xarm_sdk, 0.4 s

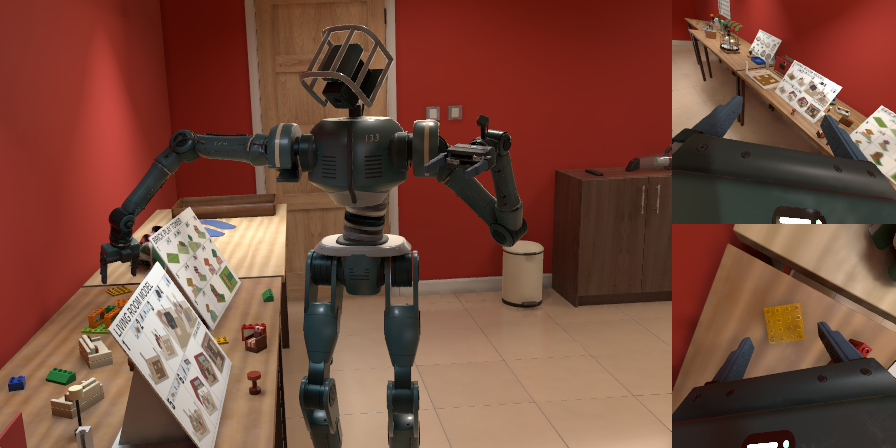R 122 -765 60, -22 -27 -94, -81 59 2, 90. L 417 281 433, 80 -56 -22, -57 -82 3, 110. Base. Camera 2032 313 672, -96 -18 -22, -18 98 -4
right.set_servo_cartesian([121.5, -765.2, 59.8, 178.7, -20.5, -125.9])
right.set_gripper_position(694)
left.set_servo_cartesian([417.0, 281.2, 433.1, 172.6, -76.9, -27.6])
left.set_gripper_position(850)
base.move(0.0, 0.0, 0.0)

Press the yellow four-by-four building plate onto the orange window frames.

right.set_servo_cartesian([116.4, -769.7, 43.0, 178.7, -20.5, -128.9])
left.set_servo_cartesian([417.1, 281.3, 433.0, 172.6, -76.9, -27.6])
